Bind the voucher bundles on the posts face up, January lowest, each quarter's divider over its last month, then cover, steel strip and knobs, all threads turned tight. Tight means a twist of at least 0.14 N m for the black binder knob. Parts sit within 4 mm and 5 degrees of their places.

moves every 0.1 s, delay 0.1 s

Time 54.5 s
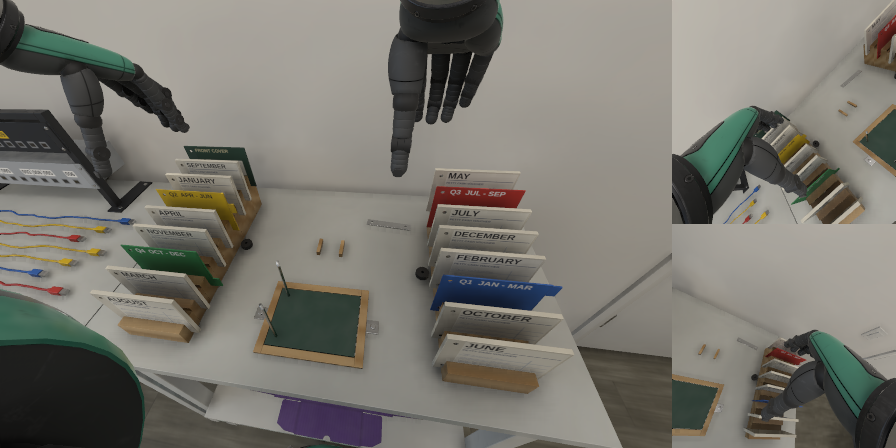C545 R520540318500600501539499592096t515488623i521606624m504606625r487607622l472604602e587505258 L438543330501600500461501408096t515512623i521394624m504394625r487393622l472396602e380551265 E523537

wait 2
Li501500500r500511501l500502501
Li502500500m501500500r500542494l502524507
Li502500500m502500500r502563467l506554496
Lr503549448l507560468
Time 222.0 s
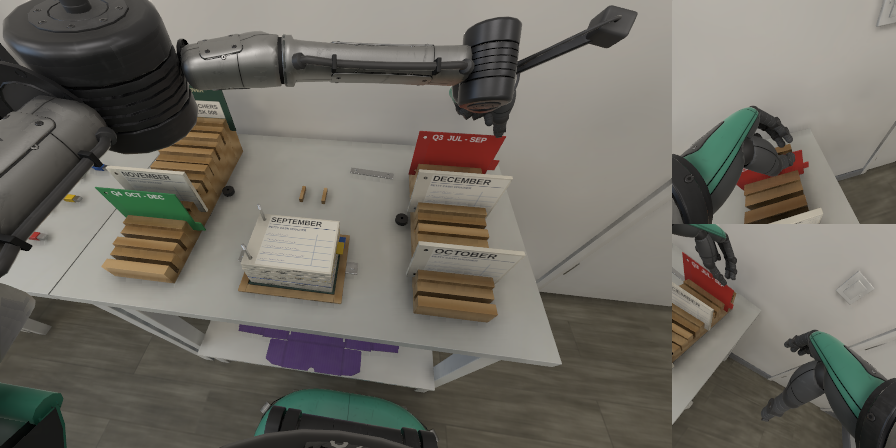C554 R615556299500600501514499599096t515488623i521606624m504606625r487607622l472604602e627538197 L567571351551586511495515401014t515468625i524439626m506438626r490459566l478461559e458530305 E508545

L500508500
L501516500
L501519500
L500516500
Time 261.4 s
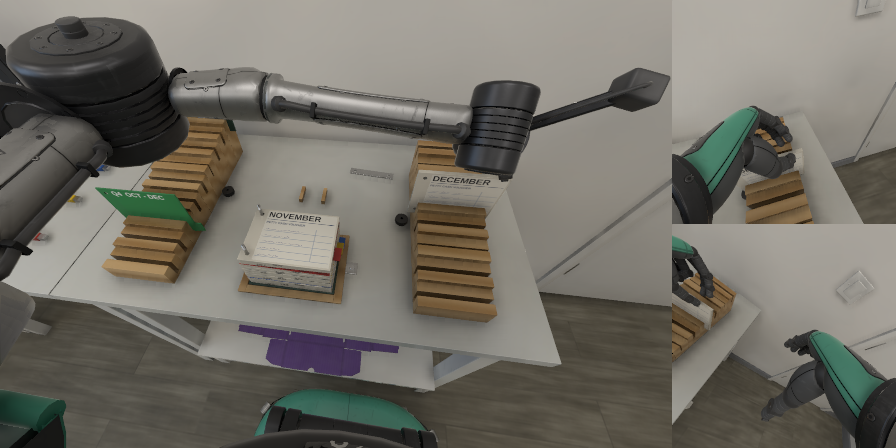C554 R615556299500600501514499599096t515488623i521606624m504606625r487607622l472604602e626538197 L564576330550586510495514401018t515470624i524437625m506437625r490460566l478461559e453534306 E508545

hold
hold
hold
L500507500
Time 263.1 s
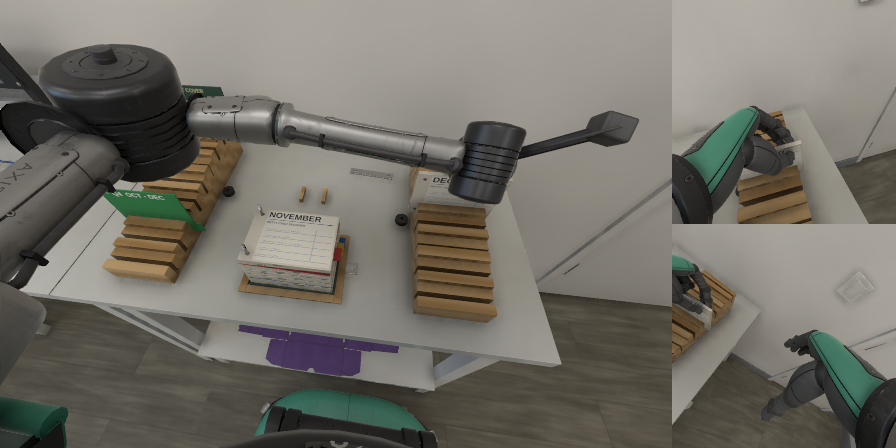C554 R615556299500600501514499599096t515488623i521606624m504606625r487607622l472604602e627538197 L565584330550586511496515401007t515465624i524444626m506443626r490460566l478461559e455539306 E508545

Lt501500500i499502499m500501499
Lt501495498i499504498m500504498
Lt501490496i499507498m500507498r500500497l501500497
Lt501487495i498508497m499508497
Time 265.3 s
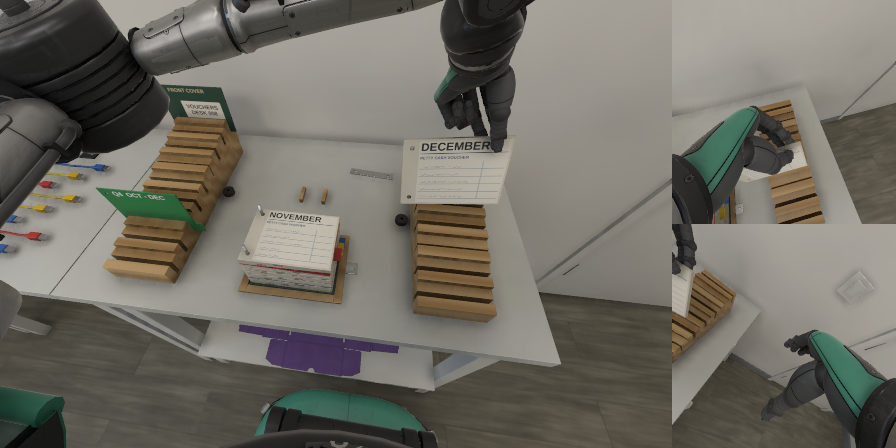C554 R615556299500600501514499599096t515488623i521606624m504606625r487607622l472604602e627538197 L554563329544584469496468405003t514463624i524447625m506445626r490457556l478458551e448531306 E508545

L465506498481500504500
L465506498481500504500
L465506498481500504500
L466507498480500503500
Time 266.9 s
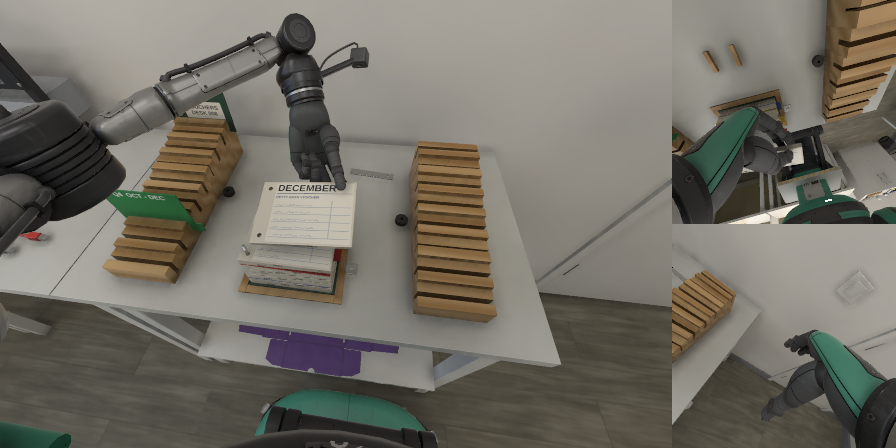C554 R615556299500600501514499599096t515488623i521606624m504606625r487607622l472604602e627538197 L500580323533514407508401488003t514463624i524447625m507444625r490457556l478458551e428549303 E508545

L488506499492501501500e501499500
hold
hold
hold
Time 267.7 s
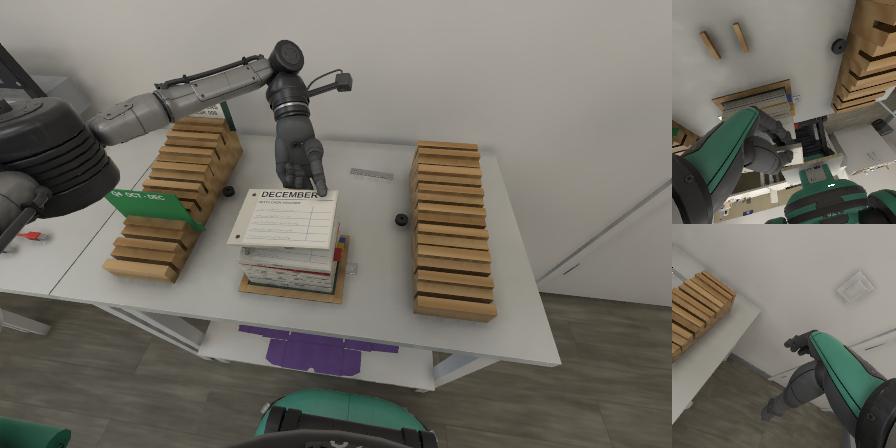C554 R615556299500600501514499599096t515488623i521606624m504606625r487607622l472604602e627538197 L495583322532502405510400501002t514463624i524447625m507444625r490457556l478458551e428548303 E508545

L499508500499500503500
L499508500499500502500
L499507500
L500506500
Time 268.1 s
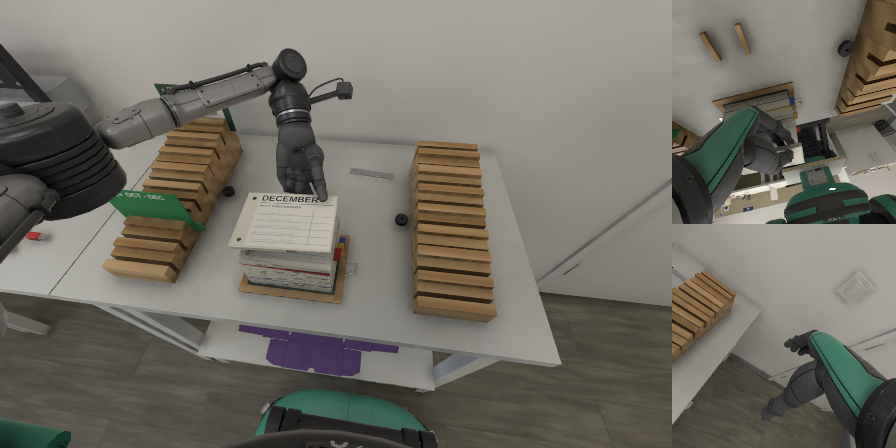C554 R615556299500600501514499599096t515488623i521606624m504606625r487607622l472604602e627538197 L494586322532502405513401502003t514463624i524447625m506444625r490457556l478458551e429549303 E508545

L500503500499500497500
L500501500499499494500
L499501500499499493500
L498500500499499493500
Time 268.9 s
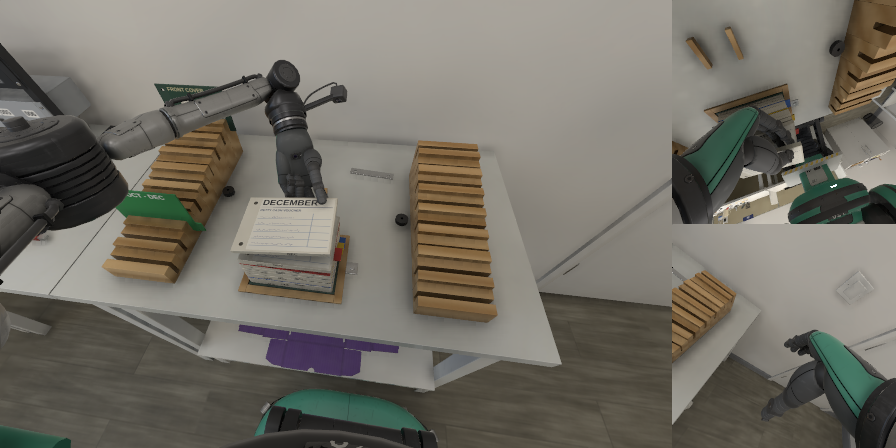C554 R615556299500600501514499599096t515488623i521606624m504606625r487607622l472604602e627538197 L494587322532497405501400504003t515463624i524447625m506445625r490457556l478458551e428552302 E508545

L500500500
hold
L500499500500500499500
hold
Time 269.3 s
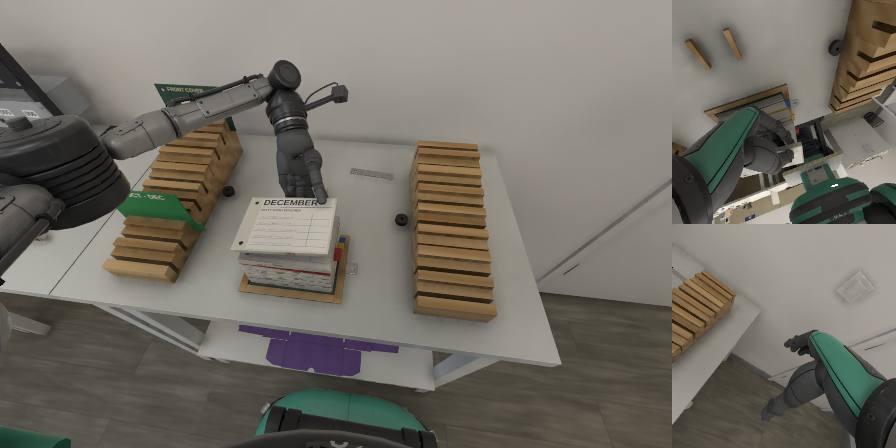C554 R615556299500600501514499599096t515488623i521606624m504606625r487607622l472604602e627538197 L494588322531497405501400504003t515463624i524447625m506445625r490457556l478458551e428552302 E508545

hold
L500500500499500497500t503488496i498504499m499507497
L500500500499500495500t503491497i499502500m499506498
L500500500499500494500t503493498i499501500m500505498
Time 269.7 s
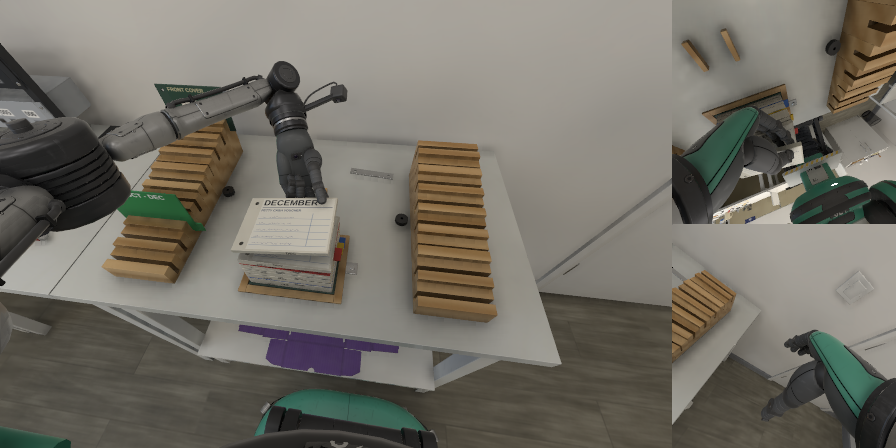C554 R615556299500600501514499599096t515488623i521606624m504606625r487607622l472604602e627538197 L494588322531495405497400505003t515463624i524446625m506445625r490457556l478458551e428553302 E508545

L499500500499500495500t502494498m500504498r500500501
L499500500499500497500t502496499l500500501
Lm500503499r500501502l501501502
Lt501497499r500501503l501501503
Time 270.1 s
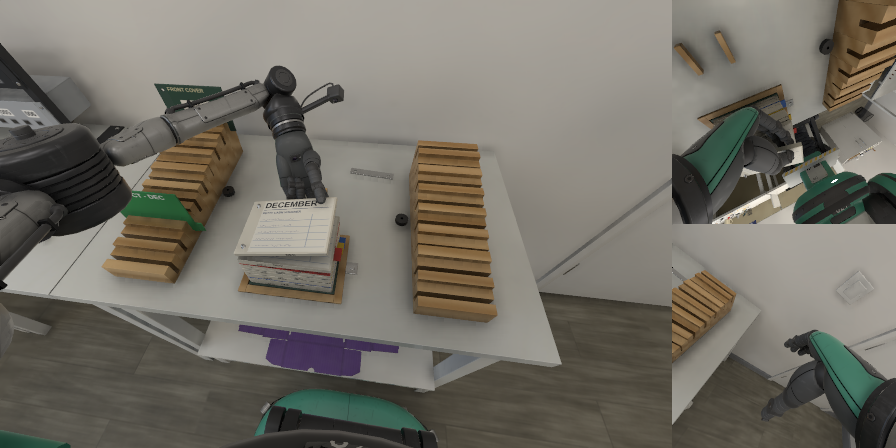C554 R615556299500600501514499599096t515488623i521606624m504606625r487607622l472604602e627538197 L494588323531492405491401505004t515464624i524446626m506444625r490457557l478459552e428554301 E508545

Li500501500r500501503
L501499503501500500500t501497499r500501503l500501502
L504499521508500499500l500501502
L505497538515500497500t501498499m500502499l500500501
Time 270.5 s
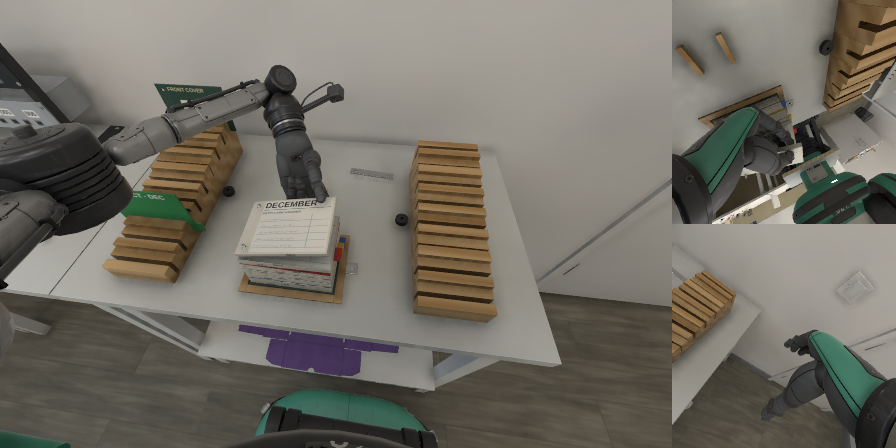C554 R615556299500600501514499599096t515488623i521606624m504606625r487607622l472604602e627538197 L494588324531493405491400504005t515465624i524446626m507444626r490459561l479460555e428554302 E508545

L501491532519500497500t500499500i500500499m500501500r500500499l500499499
L494485514520499498500t499505501i500494500m500495501r500500501l500500501e477481498
L488482502520498498500t499508501i500490500m500491500r500500502
L486482499519497498500t500506500
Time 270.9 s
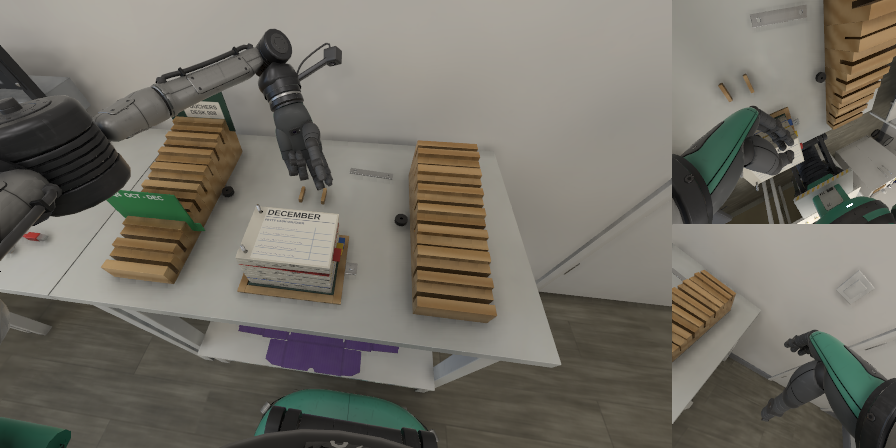C554 R615556299500600501514499599096t515488623i521606624m504606625r487607622l472604602e626538196 L493584334532518407488403477007t515465624i524443625m507443626r490459562l478460556e430548303 E508545

L485483499519497498500t500502500r500500502l500500502
L484484499519498498500t500499500i500501500m499500500r500500502
L481485498519498498500i500501500m500501500r500500502
L478486496519498498500m500501500l501500501
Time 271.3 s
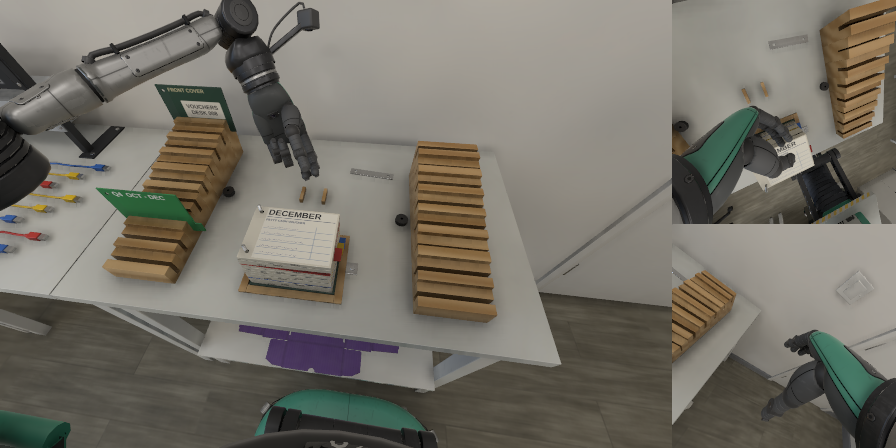C554 R615556299500600501514499599096t515488623i521606624m504606625r487607622l472604602e626538196 L487579334535542416487414451016t515469624i524438625m506438625r490459564l478460558e414543298 E508545

L471488494519498498500r500501501
L466491492519498498500
L462493492518498498500l500501501
L460494491518498498500
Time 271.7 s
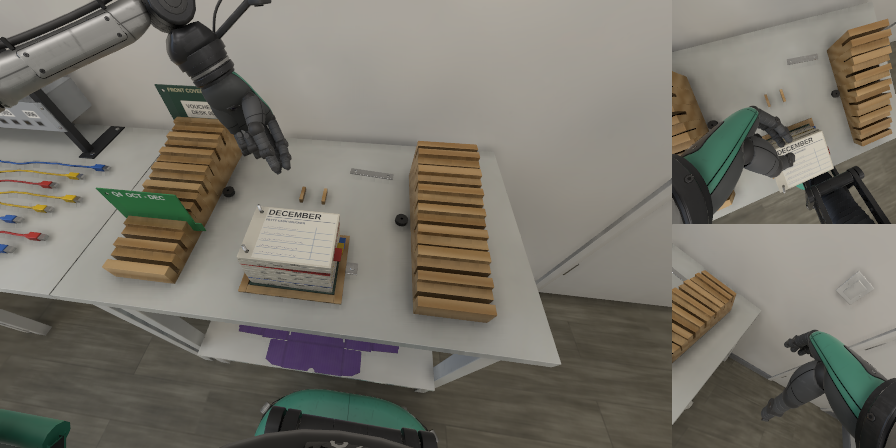C554 R615556299500600501514499599096t515488623i521606624m504606625r487607622l472604602e627538197 L475575332539562433487431429015t515468624i524438625m506438625r490460566l479460559e397540287 E508545

L460494491518497498500
L460494490519497498500
L459495490519498498500
L459495490519498498500
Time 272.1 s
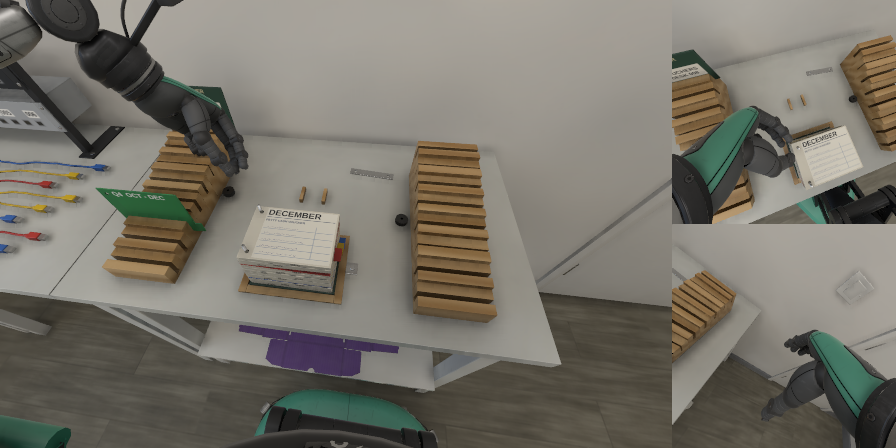C554 R615556299500600501514499599096t515488623i521606624m504606625r487607622l472604602e627538197 L458573329543577454489454412015t515468624i524438625m506438625r490460566l479461560e382538268 E508545

L460496491518498498500
L461497492518498498500
L463502493519497498500e493492443
L466507495519497497500
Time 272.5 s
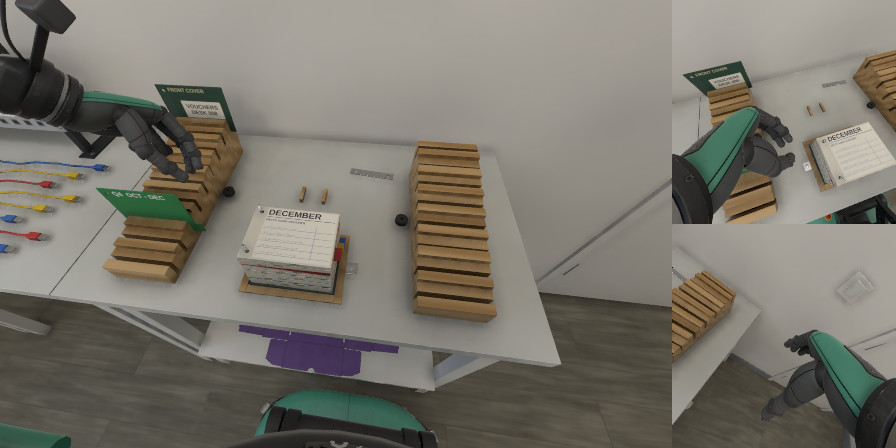C554 R615556299500600501514499599096t515488623i521606624m504606625r487607622l472604602e627538197 L442572327546586478491480403015t515468624i524438625m506438625r490460566l479461560e374533243 E508545

L469512497519498497500
L471517499518498498500
L476518501516498498500
L481515501514498498500
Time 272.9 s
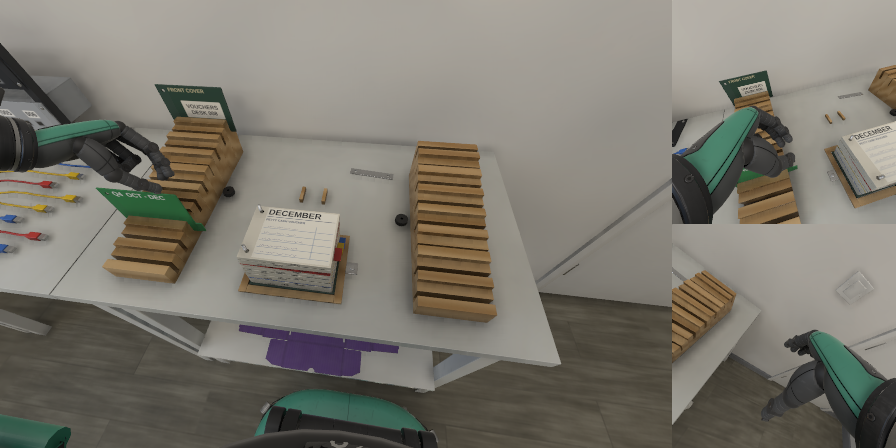C554 R615556299500600501514499599096t515488623i521606624m504606625r487607622l472604602e627538197 L429578327549587503494507400015t515468624i524438625m506438625r490460566l479461560e374531223 E508545

L488509501508498499500
L495503500503499500500
hold
L501500500
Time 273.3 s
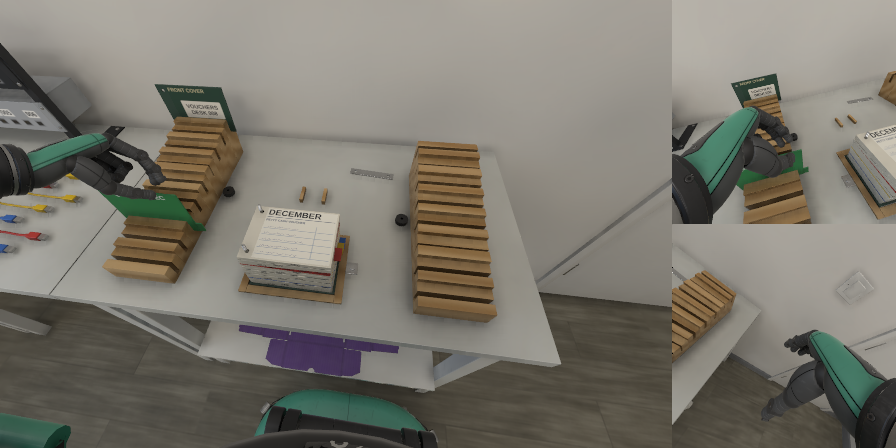C554 R615556299500600501514499599096t515488623i521606624m504606625r487607622l472604602e627538197 L425581327550586513496517402015t515468624i524438625m506438625r490460566l479461560e375531218 E508545

hold
hold
hold
L500507500
L501514500
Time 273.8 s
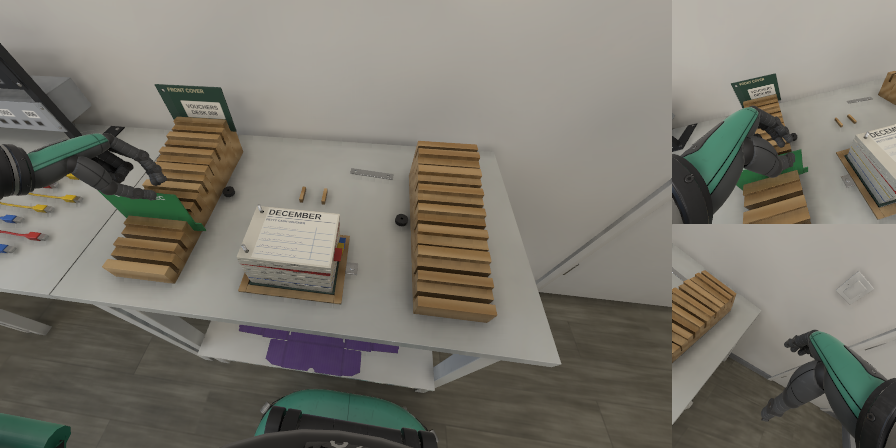C554 R615556299500600501514499599096t515488623i521606624m504606625r487607622l472604602e627538197 L425581327550586513496517401015t515468624i524438625m506438625r490460566l479461560e375531218 E508545

L501517500
L500516500
L500510500500500501500
hold
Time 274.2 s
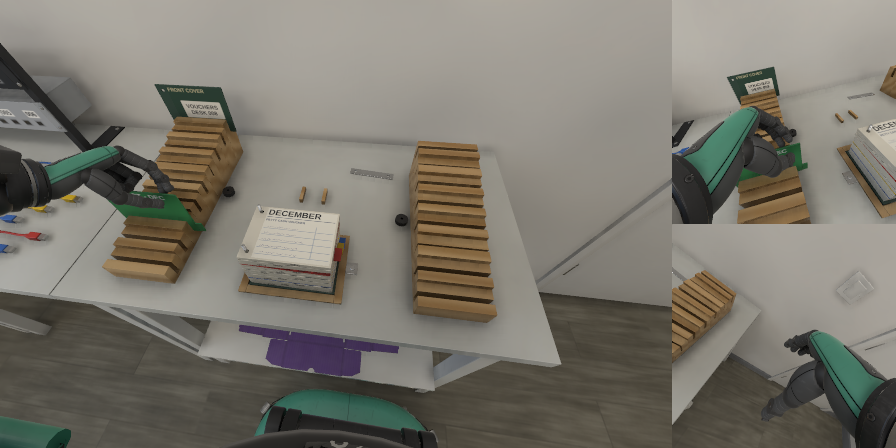C554 R615556299500600501514499599096t515488623i521606624m504606625r487607622l472604602e627538197 L425587327550586512496517401015t515468624i524438625m506438625r490460566l479461560e375531219 E508545

L500500500
Lt500498500i500503500m500502500
Lt500495500i500505500m500505500
Li500505500
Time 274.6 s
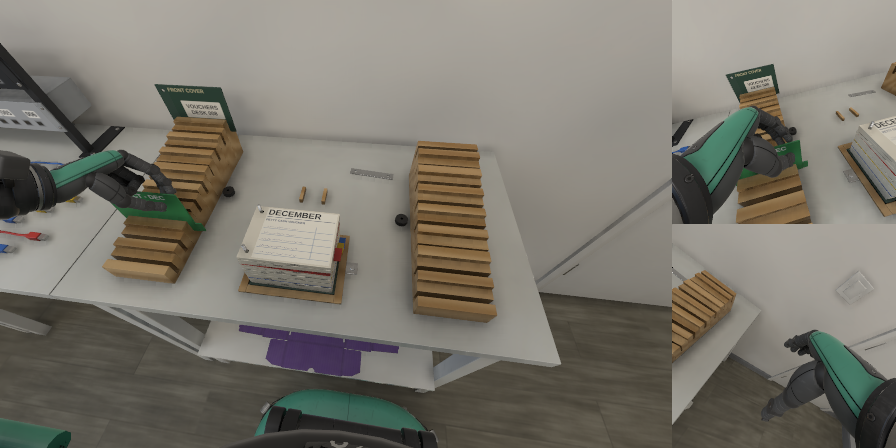C554 R615556299500600501514499599096t515488623i521606624m504606625r487607622l472604602e627538197 L425588327549586512496517401014t515468624i524439625m506439625r490460566l479461560e375531220 E508545

Lt500496500i500505500m500505500
Lt500496500i500505500m500505500
Lt500496500i500506500m500505500
Lt500496500i500502500m500501500
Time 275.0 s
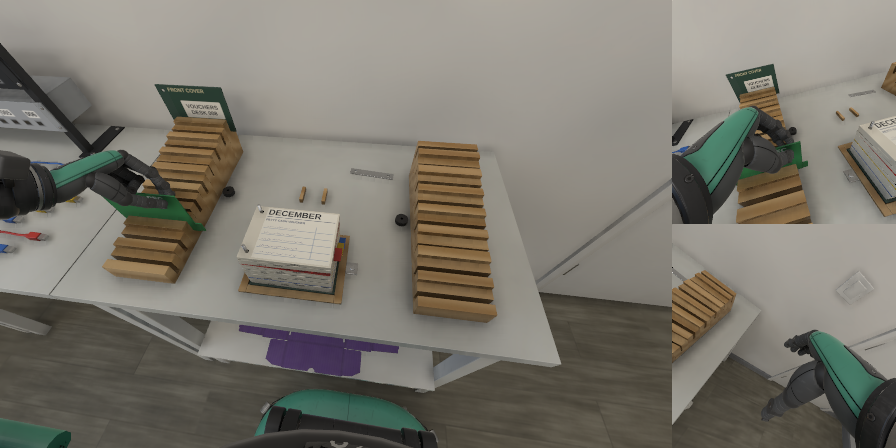C554 R615556299500600501514499599096t515488623i521606624m504606625r487607622l472604602e627538197 L425588327549586512496517401002t515462624i524445626m507445625r490460566l479461560e375531220 E508545

Lt500499499i500503499m500501499
Lt501494498i499505498m499504498l500499499
Lt501489496i498507497m499507497r500500497l501500497
Lt501486495i497508497m499508497l501499497
Lr500500497
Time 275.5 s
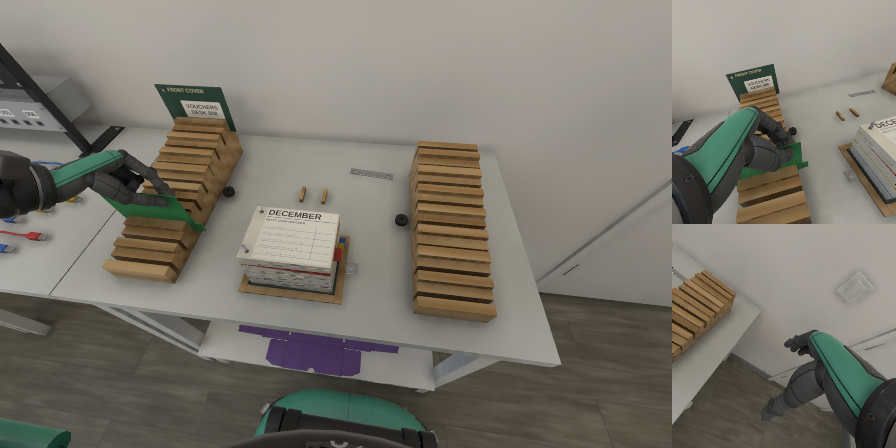C554 R615556299500600501514499599096t515488623i521606624m504606625r487607622l472604602e627538196 L425588327549586512496517401000t515460624i524447626m506447625r490460564l479461558e375531220 E508545

L500498499i498508497r500500497l501500498
L499487499t502487495m500507496r500500497l500500498
L499473500499500500500r500500497l500500498
L500463500495501500500
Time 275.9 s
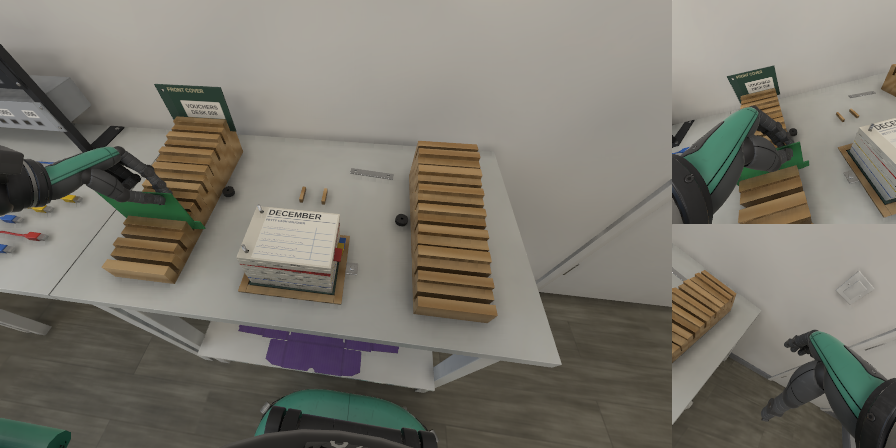C554 R615556299500600501514499599096t515488623i521606624m504606625r487607622l472604602e627538196 L425585327549586512496516401000t515460624i524448626m506447625r491460560l479460555e375531219 E508545

L501463501489501500500r500499497l500499498
L504468502484502501500
L507473503481502501500
L514480502480502501500r499499499l500499498
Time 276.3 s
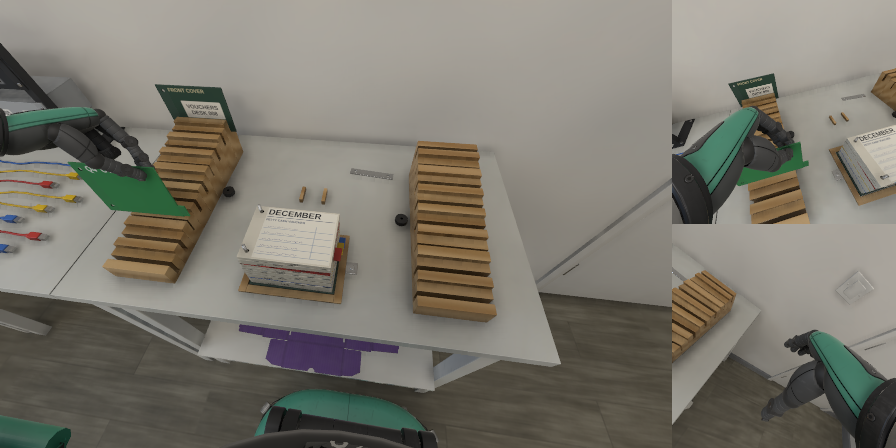C554 R615556299500600501514499599096t515488623i521606624m504606625r487607622l472604602e627538197 L426571327549587496494499400000t515460624i524448626m507447625r491459557l479459552e374530223 E508545

L522486501481502501500
L530492500481502501500
L535496500480502501500r500498499
L538499500480502501500
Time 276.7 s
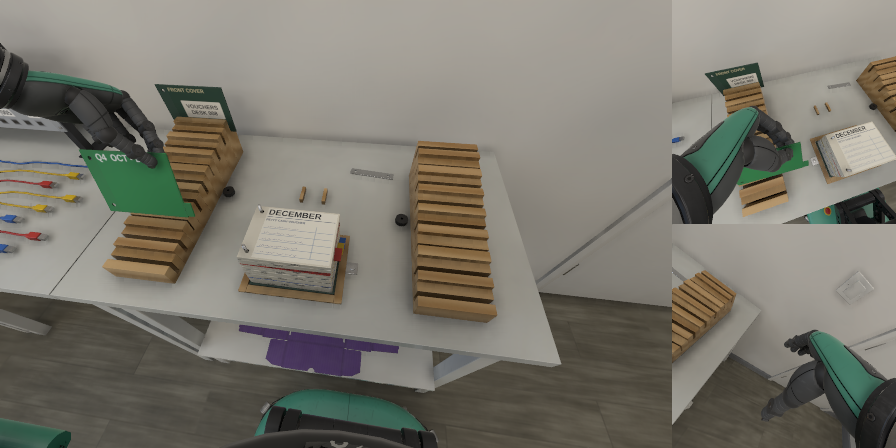C554 R615556299500600501514499599096t515488623i521606624m504606625r487607622l472604602e627538197 L436566326548583471491472405000t515460624i524448626m507447625r490459557l478459551e374532239 E508545

L538499500481502501500
L538500499481502501500
L538500499481502501500e519506547
L537502499480502501500e521504544
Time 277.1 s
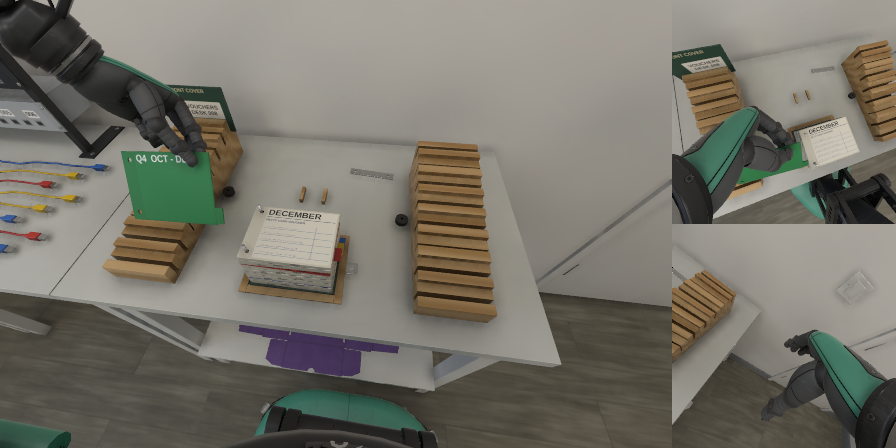C554 R615556299500600501514499599096t515488623i521606624m504606625r487607622l472604602e627538197 L452565325546571447489446417000t515460624i524448626m507447625r490457556l478459551e378536259 E508545

L536504499481502501500
L535508499481502501500
L535509499481502501500
L534512498480502501500
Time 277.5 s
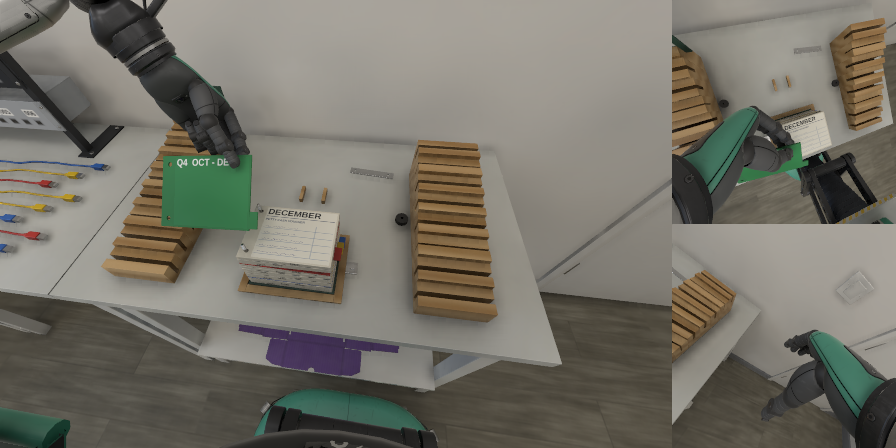C554 R615556299500600501514499599096t515488623i521606624m504606625r487607622l472604602e627538196 L467567324543554428487424436000t515460624i524448626m507447625r490457556l478459551e388538276 E508545

L532514498481502501500
L531516499481502501500
L531518499481502501500
L531519498481502500500
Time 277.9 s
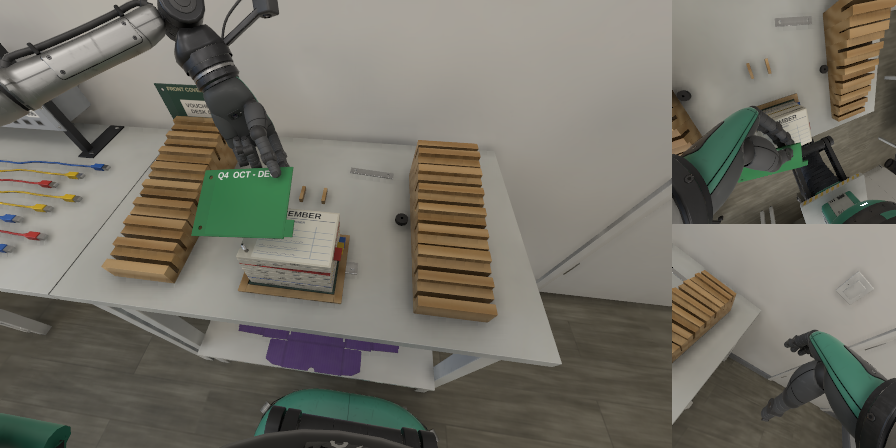C554 R615556299500600501514499599096t515488623i521606624m504606625r487607622l472604602e627538197 L480572323540532414487409460000t515460624i524448626m507447625r490457556l478459551e400542289 E508545

L530518497481501500500
L527517497483501501500
L522513498486501501500e528508512
L513508499
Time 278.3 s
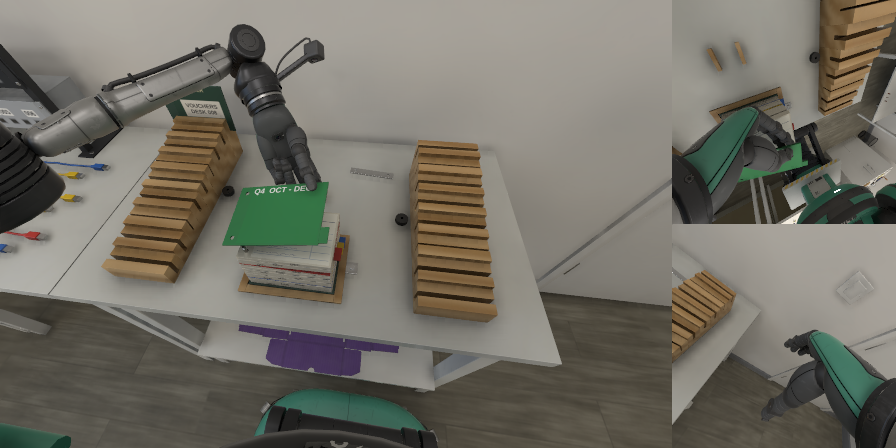C554 R615556299500600501514499599096t515488623i521606624m504606625r487607622l472604602e627538196 L492579322538508408487402486000t515460624i524448626m507447625r490457556l478459551e414549297 E508545

L505502499498500500500
hold
hold
hold
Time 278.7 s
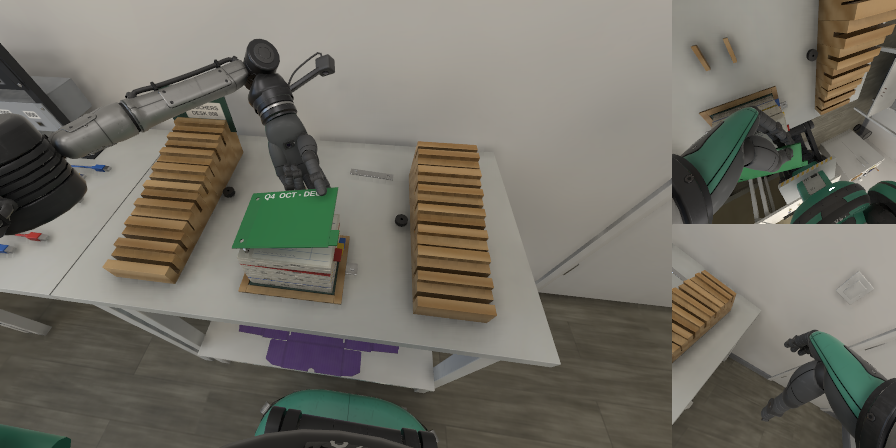C554 R615556299500600501514499599096t515488623i521606624m504606625r487607622l472604602e627538197 L495580322538504407487401490000t515460624i524448626m507447625r490457556l478459551e418550299 E508545

hold
L500504501499500504500
L499508501498500508500
L500509501498500509500
L500507501499500507500
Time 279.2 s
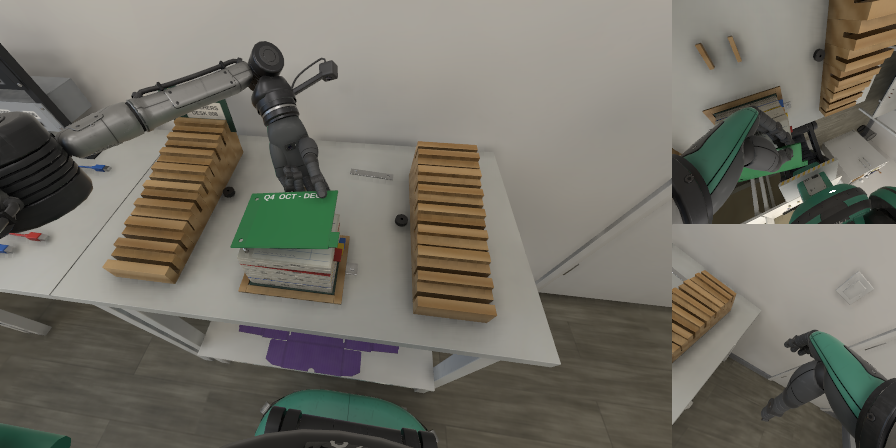C554 R615556299500600501514499599096t515488623i521606624m504606625r487607622l472604602e627538197 L494583322537505407494401492000t515460624i523448626m507447625r490457556l478459551e420550300 E508545

hold
L499501500500500502500
hold
hold
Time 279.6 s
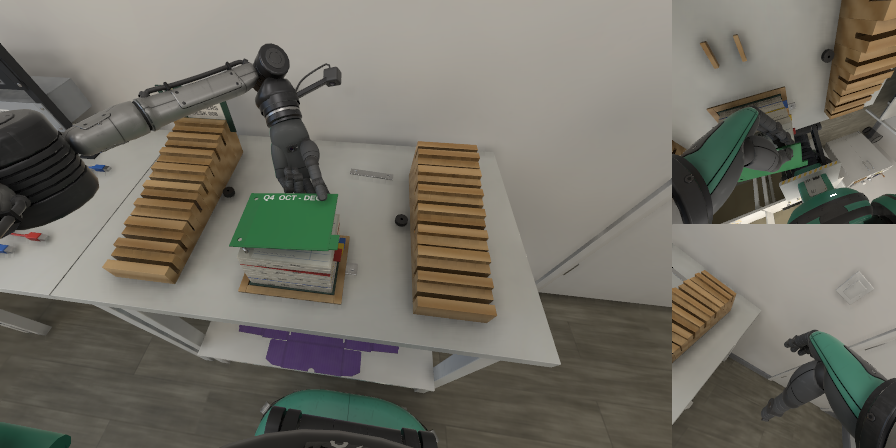C554 R615556299500600501514499599096t515488623i521606624m504606625r487607622l472604602e627538197 L494584323537507407499400492000t515460624i523448626m507447625r490457556l478459551e421550300 E508545

hold
L501503499
L501505498
L500504498499500498500
L499501500499500495500
